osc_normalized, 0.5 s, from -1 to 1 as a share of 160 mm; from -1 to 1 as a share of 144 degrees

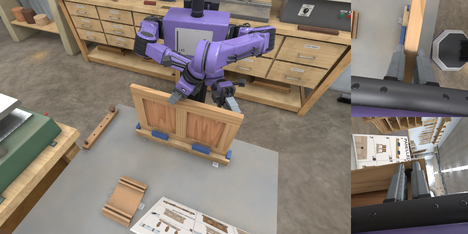R 600 233 286, 90 44 0, 0 0 100, 13. L 597 12 311, -6 -47 -88, -99 14 -1, 20. Base. Camera 1030 127 752, -61 -16 -78, -24 97 -1

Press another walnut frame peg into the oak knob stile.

[-0.111, 0.013, -0.001, 0.000, 0.000, 0.000, 1.00, 0.000, 0.000, 0.000, 0.000, 0.000, 0.000, 0.99, 0.000, 0.000, 0.000]
